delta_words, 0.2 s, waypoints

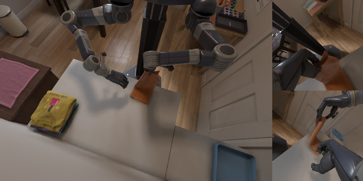R -48 744 391, 17 98 -3, 97 -17 -17, 44, tips 15 17 124, 21 76 125, 4 76 125, -13 77 122, -27 80 109. L 139 666 427, -4 99 -13, -31 -14 -94, 1, tips 16 -41 122, 21 -58 125, 4 -57 125, -13 -52 122, -27 -53 109. Base. Camera 1615, 7 91 41, 100 -7 0

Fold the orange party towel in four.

R right 0 open 1t500500500i500500500m500499500r500500500l500500500 L right 3 down 18 away 7 tipaway 4 tipright 1 close 1t500489496i500509497m500503498r500500500l500500500 B500500500
